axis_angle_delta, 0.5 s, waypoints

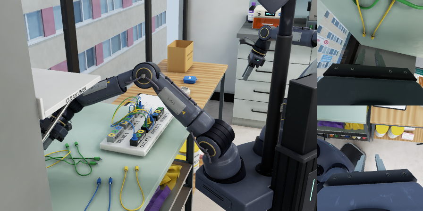R 332 -238 212, 26 26 -93, 71 -71 0, 30. L 444 734 95, -15 78 -61, -91 -34 -21, 28. Base. Camera -786 1046 788, 75 -53 -40, -58 -82 -1

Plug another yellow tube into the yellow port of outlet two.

right position: 0.0 0.1 0.0
left position: 2.6 7.2 -4.0; rotation: 0.09 0.95 -0.30 14.0
base: 0.0 0.0 0.0
